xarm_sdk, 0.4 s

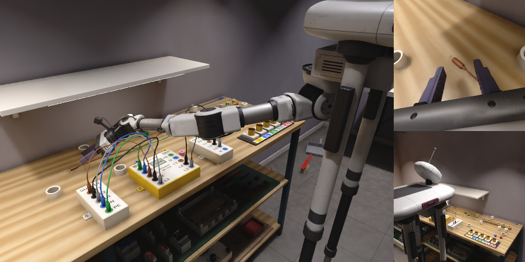R 883 542 49, 42 75 -52, 87 -49 -1, 47. Base. Camera -97 882 611, 64 -63 -43, -70 -71 0
arm.set_servo_cartesian([882.9, 541.8, 48.7, -178.7, -58.9, 59.3])
arm.set_gripper_position(367)
base.move(0.0, 0.0, 0.0)

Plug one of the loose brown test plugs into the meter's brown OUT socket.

arm.set_servo_cartesian([894.5, 565.3, 36.3, -177.9, -59.0, 58.6])
arm.set_gripper_position(251)
base.move(0.1, 0.0, 0.0)
